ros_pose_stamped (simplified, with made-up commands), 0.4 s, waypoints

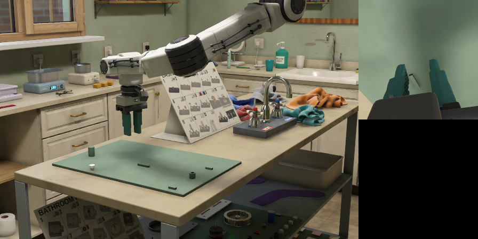R 804 46 109, -1 -1 -100, -52 -86 1, 31. Base. Camera 190 1589 529, 27 -94 -23, -96 -28 0
pose: {position: {x: 0.8038, y: 0.0465, z: 0.1090}, orientation: {x: 0.964, y: -0.267, z: -0.002, w: 0.005}}
gripper: {position: 0.0315}
base: {forward: 0.0000, left: 0.0000, turn_left: 0.000}

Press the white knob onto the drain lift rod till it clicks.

pose: {position: {x: 0.8776, y: 0.1807, z: 0.0651}, orientation: {x: 0.969, y: -0.247, z: 0.001, w: 0.002}}
